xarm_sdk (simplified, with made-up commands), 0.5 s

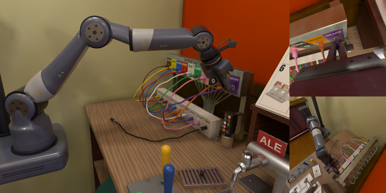R 757 -245 1122, 62 -1 -79, -1 -100 1, 13. Base. Camera 164 -813 1335, 38 86 -32, 91 -41 0
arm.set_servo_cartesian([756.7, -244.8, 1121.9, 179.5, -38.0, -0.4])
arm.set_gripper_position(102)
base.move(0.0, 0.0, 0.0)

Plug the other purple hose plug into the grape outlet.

arm.set_servo_cartesian([778.6, -244.0, 1123.3, 179.7, -38.8, -0.1])
arm.set_gripper_position(0)
base.move(-0.1, 0.0, 0.0)
